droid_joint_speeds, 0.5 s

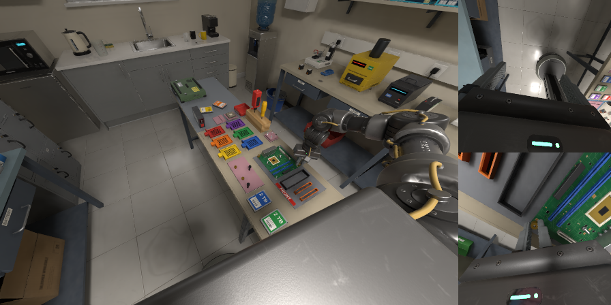R joints 62 70 -86 84 -66 -7 139, 419 -566 39, -1 0 -100, 59 81 0, 15. L joints -30 139 34 103 -72 38 136, 477 415 438, 0 0 -100, 0 -100 0, 110. Torso joints 873. Base. Camera 121 -31 704, 59 -25 -77, -39 -92 0

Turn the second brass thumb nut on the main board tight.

[-0.09, 0.00, 0.13, -0.02, -0.04, -0.02, 0.83, 0.92, 0.00, 0.00, 0.00, 0.00, 0.00, 0.00, 0.00, 0.00, 0.000, 0.000, 0.000, 0.000]
